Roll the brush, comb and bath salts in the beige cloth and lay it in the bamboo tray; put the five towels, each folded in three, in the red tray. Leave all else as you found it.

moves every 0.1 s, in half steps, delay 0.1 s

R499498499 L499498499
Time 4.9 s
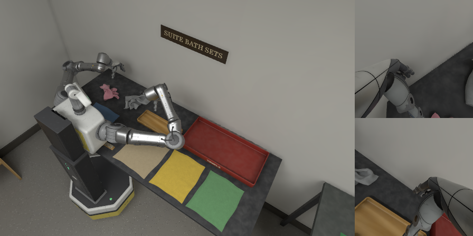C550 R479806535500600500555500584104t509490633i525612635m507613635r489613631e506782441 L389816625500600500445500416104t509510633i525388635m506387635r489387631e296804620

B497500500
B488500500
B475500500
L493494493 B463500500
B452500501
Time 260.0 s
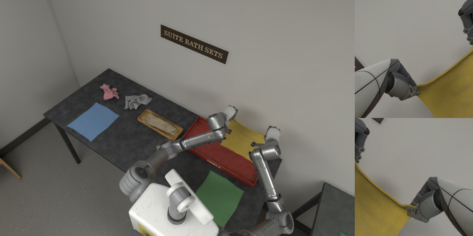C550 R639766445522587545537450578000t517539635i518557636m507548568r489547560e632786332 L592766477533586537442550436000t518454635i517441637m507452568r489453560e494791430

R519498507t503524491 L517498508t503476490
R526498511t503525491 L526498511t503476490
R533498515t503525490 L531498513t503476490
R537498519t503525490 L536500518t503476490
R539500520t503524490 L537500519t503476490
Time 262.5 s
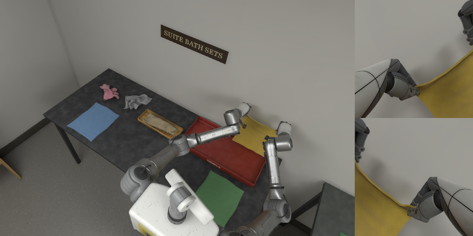C550 R667780467522587545537450578000t517539635i518557636m507548568r489547560e630780343 L620780498533586538442550436000t518454635i517441637m507452568r489453560e511777429

Rt503525491 Lt503476490
Rt503525490 L494496497t503476490
Rt503524490 Lt503476490
Rt503524490 Lt503476490
Rt503524490 Lt503476490
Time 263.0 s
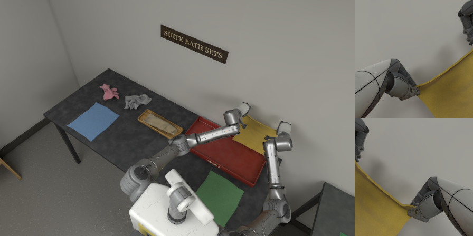C550 R667780467522587545537450578000t517540635i518557636m507548568r489547560e630780343 L620780497533586538442550436000t518454635i517441637m507452568r489453560e511778429

R497496497t503524491 Lt503476490
Rt503525491 Lt503476490
Rt503525491 Lt503476490
Rt503525490 Lt503476490
Rt503524490 Lt503476490
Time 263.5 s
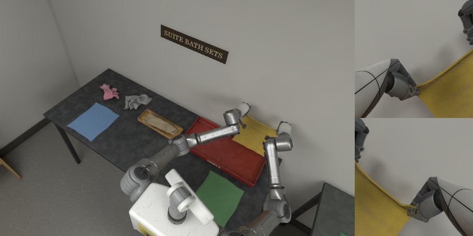C550 R667780467522587545537450578000t517540635i518557636m507548568r489547560e630780343 L620780497533586537442550436000t518454635i517441637m507452568r489453560e511778429

Rt503524490 Lt503476490
Rt503524490 Lt503476490
Rt503524491 Lt503476490
Rt503524491 Lt503476490
Rt503524491 Lt503476490
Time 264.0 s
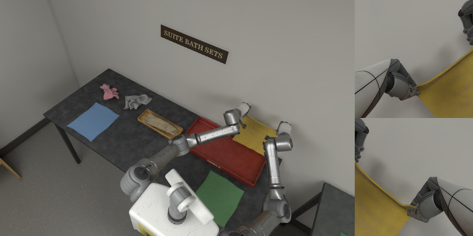C550 R667780467522587545537450578000t517539635i518557636m507548568r489547560e630780343 L620780497533586537442550436000t518454635i517441637m507452568r489453560e511778429

Rt503525491 Lt503476490
Rt503525490 Lt503476490
Rt503525490 Lt503476490
R496498499t503524490 L496500499t503476490
R496504499t503524490 L496504499t503476490
R496510496t503524490 L494510497t503476490
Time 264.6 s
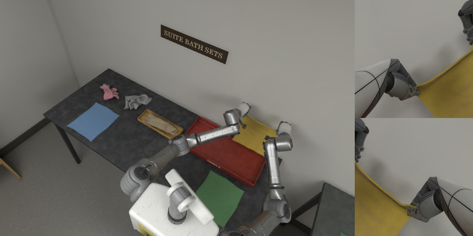C550 R667780467522587545537450578000t517540635i518557636m507548568r489547560e630780343 L620780497533586538442550436000t518454635i517441637m507452568r489453560e511778429

R493514493t503524491 L494514494t503476490
R491516489t503525491 L493516490t503476490
R488518486t503525491 L487516485t503476490
R484514479t503525490 L483516478t503476490
R477510469t503524490 L477512469t503476490
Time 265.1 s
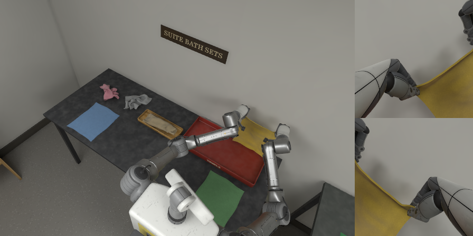C550 R665784465522586545538450578000t517540635i518557636m507548568r489547560e629784341 L619784496533586538442550436000t518454635i517441637m507452568r489453560e509781428

R472510462t503524490 L474510464t503476490
R472512462t503524490e504522470 L472510462t503476490
R475516465t503524491 L475516465t503476490
R478524471t503524491 L477524469t503476490
R480530472t503524491 L480530472t503476490e481524493
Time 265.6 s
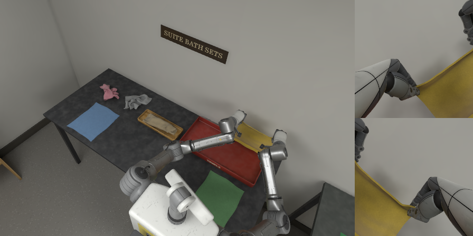C550 R660788456522586545537449578000t517539635i518557636m507548568r489547560e630791332 L613788487534586538443551436000t518454635i517441637m507452568r489453560e503790427

R480530475t503525491 L481532474t503476490
R480530475t503525491 L480530475t503476490
R481530474t503524490 L480530475t503476490
R481532474t503524490 L480532475t503476490
R481532476t503524490 L482532475t503476490
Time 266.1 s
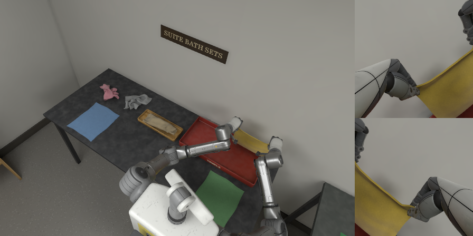C550 R655797449522586545538450578000t517540635i518557636m507548568r489547560e628798325 L608797480534586538442550436000t518454635i517441637m507452568r489453560e497798424

R483532478t503524491 L484530476t503476490
R485526481t503524491 L485528481t503476490
R487522485t503524491 L487522485t503476490
R488518486t503524490 L490518488t503476490
R490512490t503524490 L491514489t503476490
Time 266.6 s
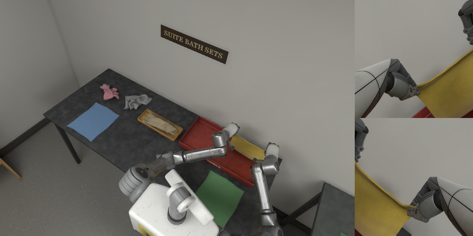C550 R652805444522586545538450578000t517539635i518557636m507548568r489547560e625804319 L605805475533586538442550436000t518454635i517441637m507452568r489453560e493805419

R493508493t503525491 L493510493t503476490
R494506494t503525491 L494506494t503476490
Rt503525491 Lt503476490
Rt503524490 Lt503476490
Rt503524490 Lt503476490
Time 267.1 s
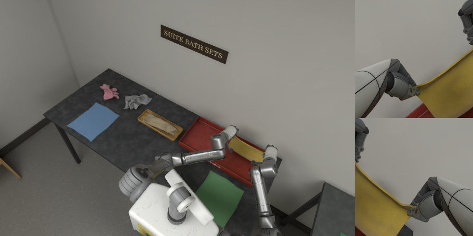C550 R650807442522586545537450578000t517540635i518557636m507548568r489547560e624806317 L604807473533586538442550436000t518454635i517441637m507452568r489453560e491807418

Rt503524490 Lt503476490
R499498499t503524490 Lt503476490
Rt503524491 Lt503476490
Rt503524491 Lt503476490
Rt503525491 Lt503476490
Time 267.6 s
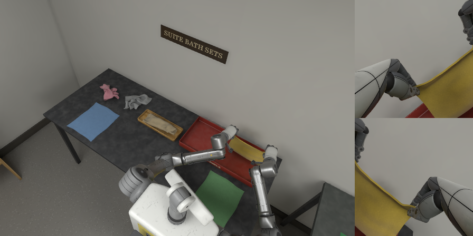C550 R650807442522587545537450578000t517539635i518557636m507548568r489547560e624806317 L604807473533586538442550436000t518454635i517441637m507452568r489453560e491807418

Rt503525491 Lt503476490
Rt503525490 Lt503476490
Rt503524490 Lt503476490
Rt503524490 Lt503476490
Rt503524490 Lt503476490
Rt503524491 Lt503476490
Rt503524491 Lt503476490
Rt503524491 Lt503476490
R499498501t503525490 L499498501t503476490
R500498506t503525490 L502498507t503476490
R504498510t503524490 L506498511t503476490
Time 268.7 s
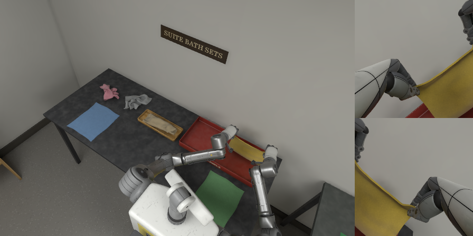C550 R651807443522587545537450578000t517539635i518557636m507548568r489547560e624806317 L604807474533586538442550436000t518454635i517441637m507452568r489453560e492807418

R509500514t503524491 L507500515t503476490
R512502520t503524491 L510502518t503476490
R515504525t503525491 L513504524t503476490
R518504528500500500500t503525490 L516506529t503476490
R521508531t503525490 L519508532500500500500t503476490e523474514
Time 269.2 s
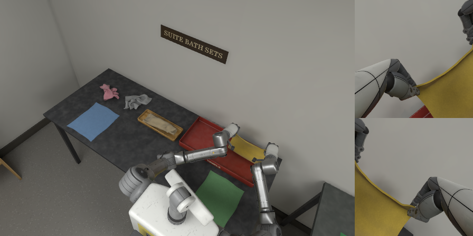C550 R654809448522587545538450578000t517540635i518557636m507548568r489547560e624805321 L607809479533587537442550436000t518454635i517441637m507452568r489453560e494804419

R521510533500500500500t503524490 L519512532t503476490e520468519
R519514532t503524490 L519512532499500501500t503476490e519464524
R519516529500500500500t503524490 L519516532t503476490e522466518
R519518529497500500500t503525491 L518516531t503476490
R518518528t503525491 L518518528499500499500t503476490
